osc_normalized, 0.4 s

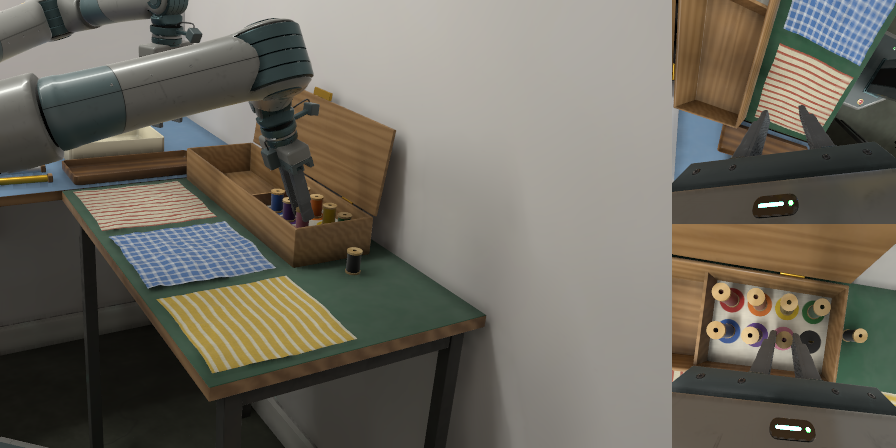R 712 -63 833, 34 0 -94, -1 -100 0, 28. L 545 266 955, 0 0 -100, -87 -49 0, 54. Base. Camera -29 -1290 1382, 52 77 -37, 84 -53 8

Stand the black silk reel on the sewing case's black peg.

[-0.005, 0.001, 0.023, 0.000, 0.000, 0.000, 0.33, 0.000, 0.000, 0.000, 0.000, 0.000, 0.000, 0.15, 0.000, 0.000, 0.000]
